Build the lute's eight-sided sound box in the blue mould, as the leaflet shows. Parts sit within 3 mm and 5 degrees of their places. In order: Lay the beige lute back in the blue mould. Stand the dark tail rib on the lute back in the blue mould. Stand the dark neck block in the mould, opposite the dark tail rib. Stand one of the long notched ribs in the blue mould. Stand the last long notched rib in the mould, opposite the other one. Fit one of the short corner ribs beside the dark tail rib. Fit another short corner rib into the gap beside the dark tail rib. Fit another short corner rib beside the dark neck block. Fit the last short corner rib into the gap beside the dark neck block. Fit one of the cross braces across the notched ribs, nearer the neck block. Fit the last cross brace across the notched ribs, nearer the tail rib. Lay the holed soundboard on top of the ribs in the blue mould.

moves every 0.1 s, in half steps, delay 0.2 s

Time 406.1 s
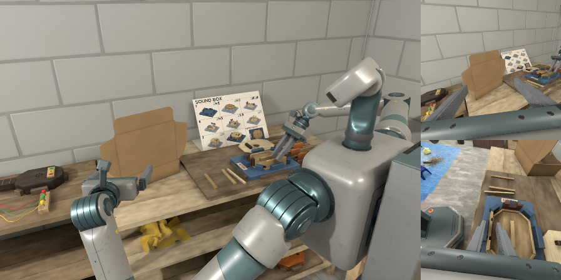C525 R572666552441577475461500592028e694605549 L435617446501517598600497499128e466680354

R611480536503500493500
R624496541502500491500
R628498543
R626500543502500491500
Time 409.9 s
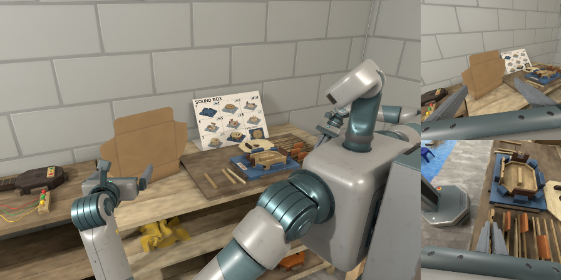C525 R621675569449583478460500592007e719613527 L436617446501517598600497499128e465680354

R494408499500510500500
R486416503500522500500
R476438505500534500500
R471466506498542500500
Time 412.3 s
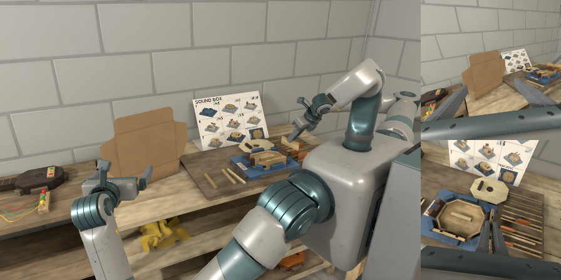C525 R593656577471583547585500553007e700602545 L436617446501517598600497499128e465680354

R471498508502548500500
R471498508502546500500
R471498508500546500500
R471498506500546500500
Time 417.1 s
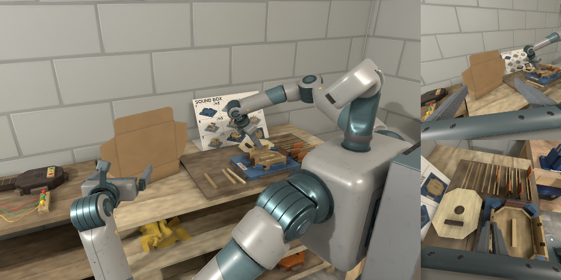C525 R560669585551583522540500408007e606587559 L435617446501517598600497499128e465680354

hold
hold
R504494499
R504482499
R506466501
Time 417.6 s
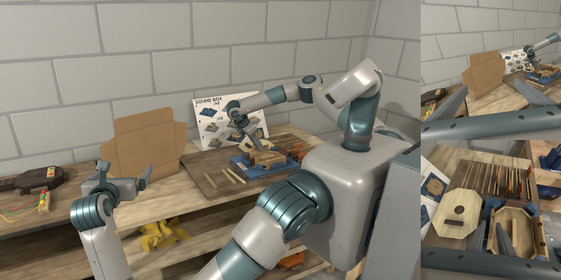C525 R560670585551583522540500408028e606587559 L435617446501517598600497499128e465680354

R522452508
R546446516502500498500
R579458530501500496500
R603478537503500493500
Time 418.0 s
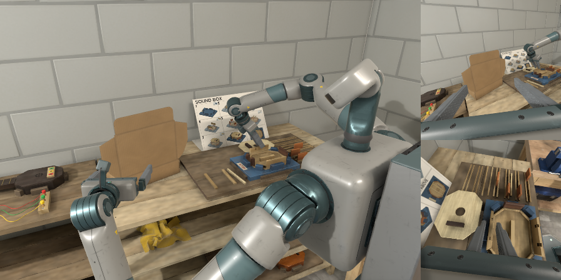C525 R561665586551583522540500408028e608585559 L435617446501517598600497499128e465680354

R617494545
R619500547503500493500
R619498547503500493500e589500507
R618498545503500493500e582496503
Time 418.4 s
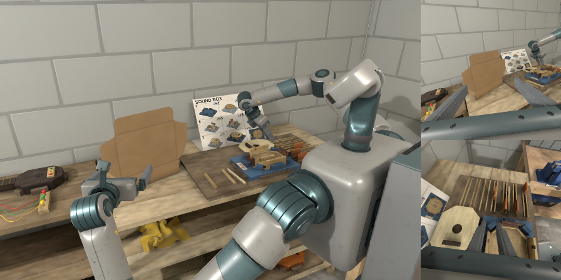C525 R577660592553581523540500408028e621582561 L435617446501517599600497499128e465680354

R618498545503500493500
R618500545503500495500
R609508540503500495500
R596518535503500495500
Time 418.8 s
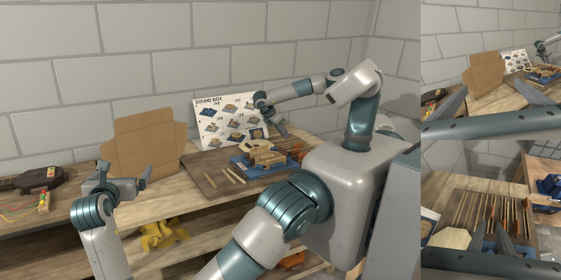C525 R597660600556579524540500408028e638581562 L435617446501517599600497499128e465680354

R566528524
R535534514
R513526504
hold
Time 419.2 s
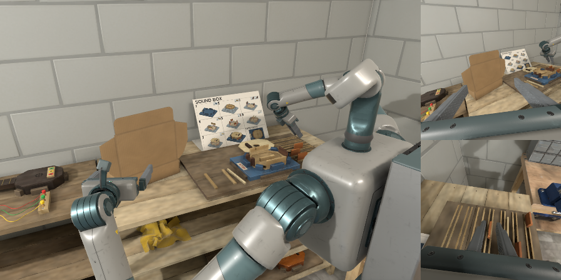C525 R614663607558577526540500408028e651584562 L436617446501517598600497499128e465680354

hold
hold
hold
hold
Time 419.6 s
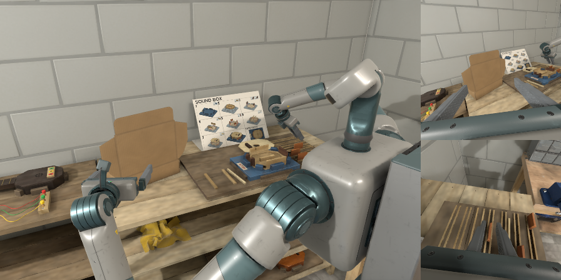C525 R616666608559577526540500408028e652586562 L435617446501517598600497499128e465680354

hold
hold
R500498498
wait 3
R502518500
R504538499
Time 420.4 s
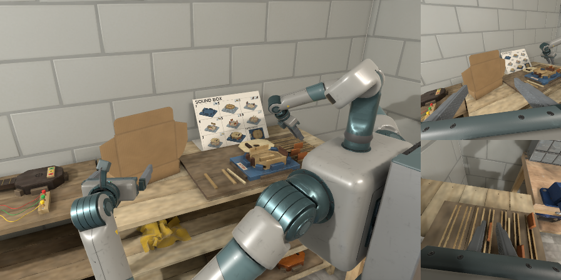C525 R616666608559577526540500408028e651586562 L435617446501517598600497499128e465680354

R504552499
R502548500
R502532498500500500500
R502514498
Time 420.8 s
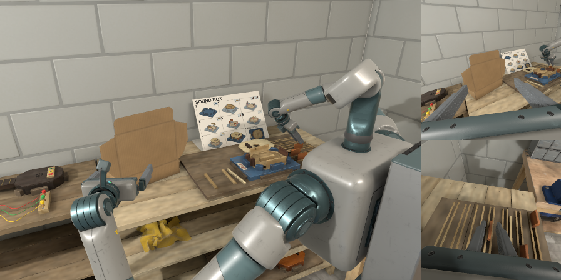C525 R616673608559577526540500408028e651588563 L435617446501517598600497499128e465680354

hold
hold
hold
R502500500500500500472
hold
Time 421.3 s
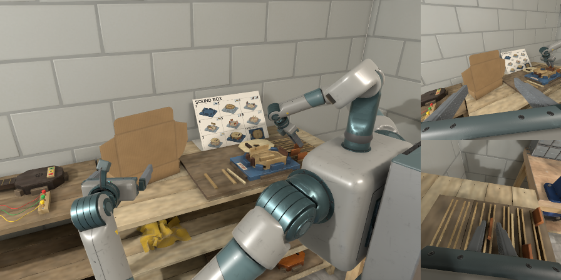C525 R616676607559577526540500408028e650591563 L435617446501517598600497499128e465680354

hold
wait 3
R502496498
R502482498e494490499
R502464500e497480496
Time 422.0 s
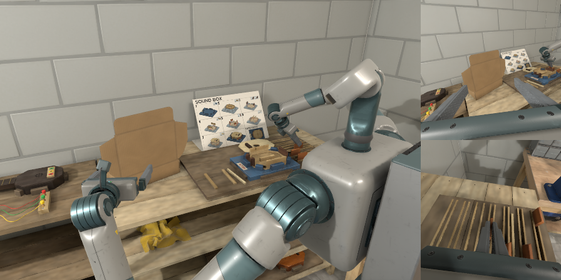C525 R616676608559577526540500408006e650591563 L435617446501517598600497499128e465680354

R502438500e503470493
R499418494500498500500e506458489
R488412478500490500500e510458488
R476420458500480500500e511456486
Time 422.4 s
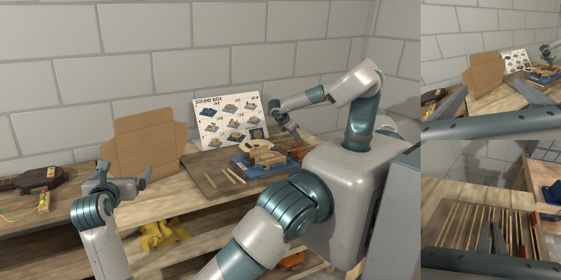C525 R616669608559577526540500408006e651588563 L435617446501517598600497499128e465680354

R464446438500468500500
R457470427500462498500
R454488419500458498500
R452498418500458500500
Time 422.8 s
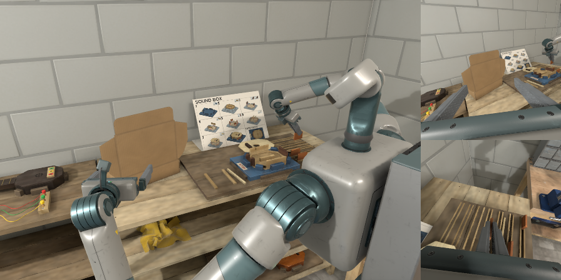C525 R611657600555577534552500415006e654580560 L435617446501517598600497499128e465680354

R452500418498458500500e487484496
R452500418498458500500e481482497
R452500418498458500500e477482498
R452500418498458500500e471484499
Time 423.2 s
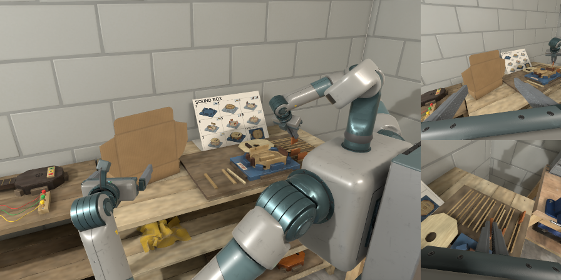C525 R602656586544576547573500432006e653577559 L435617446501517598600497499128e465680354

R455500423498460500500e467486498
R458500431498464500500e467486498
R467502445498472500500
R478502459500480500500
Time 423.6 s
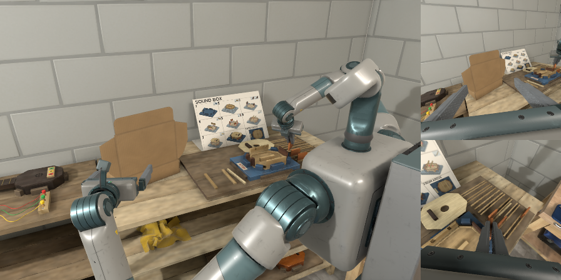C525 R594656572531576557588500452006e648574559 L435617446501517598600497499128e465680354

R489502476500488500500
R496502489
hold
hold
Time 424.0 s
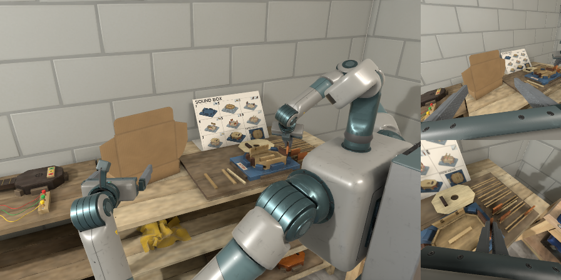C525 R589656565524576560593500463006e644572558 L435617446501517598600497499128e465680354

hold
hold
hold
R504498499
R504498501
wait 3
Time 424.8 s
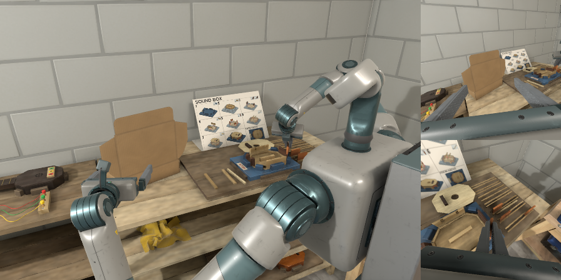C525 R590657565524576560593500463006e644572558 L435617446501517598600497499128e465680354

R504508497
R504518497
R502526498498500500500
R498528500
R496528503
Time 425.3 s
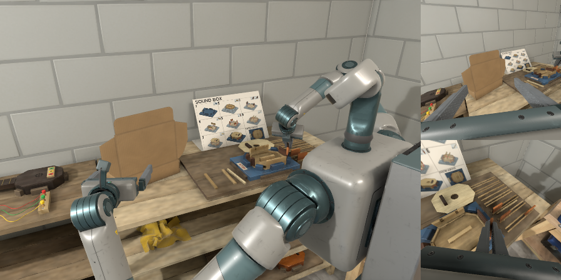C525 R590658565524576560593500463006e644573559 L435617446501517598600497499128e465680354

R494528501
R496528501
R498528500e487514507
R502528500e487514505
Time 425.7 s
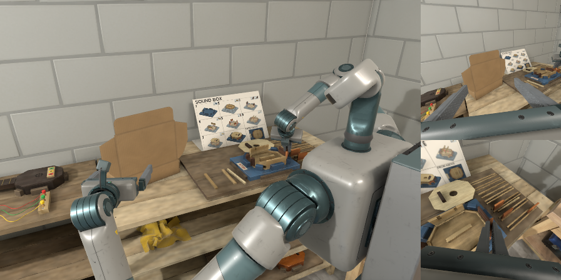C525 R589663565524577559593499463006e642577560 L435617446501517598600497499128e465680354

R504526499
hold
R502508500
hold
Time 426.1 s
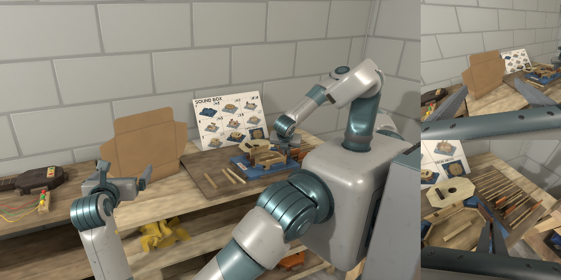C525 R589668565524577559593499463006e640579561 L435617446501517598600497499128e465680354

hold
hold
R502500500500500502521
hold
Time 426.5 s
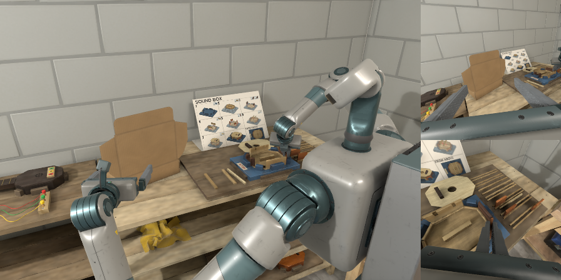C525 R589669565524577560593499463006e639580561 L435617446501517598600497499128e465680354

hold
hold
R502496498
R502480498
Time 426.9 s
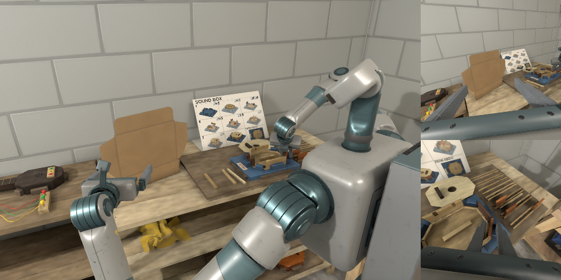C525 R589669565524577560593500463027e640580561 L435617446501517598600497499128e465680354

R506464501500502500500
R527450505500510500500
R555448512500520500500e552472486
R585462520500532500500
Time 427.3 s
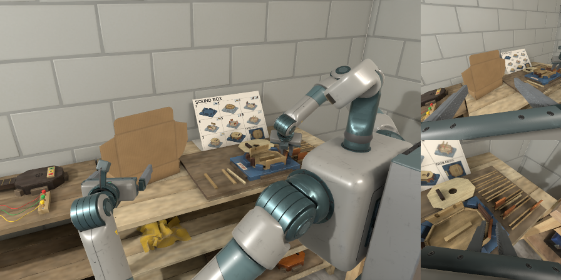C525 R589666565524577559593500463027e641579561 L435617446501517598600497499128e465680354

R605480525500540500500
R615494527500544500500
R617500528500546500500e587524487
R619500528500546498500e586524483
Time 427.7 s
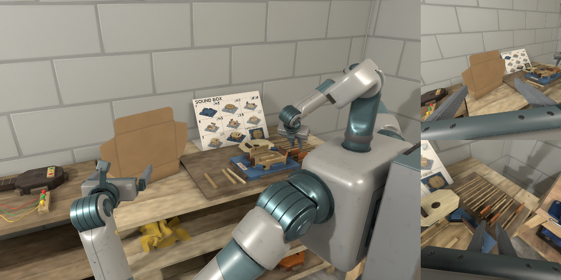C525 R603660569535577554584500446027e653576559 L435617446501517599600497499128e465680354

R619498526502546498500e588526481
R617498526502546498500e586530480
R615500527502546500500e583532476
R611508526500544500500
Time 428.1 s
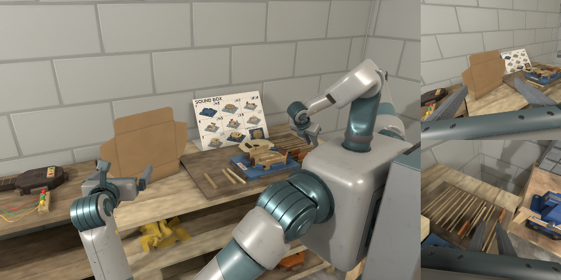C525 R624660574548577542565500424027e669580556 L435617446501517599600497499128e465680354

R600516522500540500500
R570528515500528498500
R538536507502516498500
R515528501
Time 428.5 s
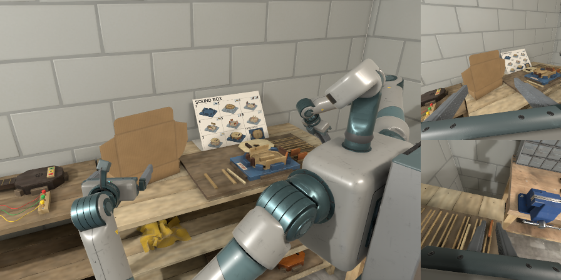C525 R643662579557577527543500410027e684587552 L436617446501517598600497499128e465680354

R504514499
hold
hold
hold
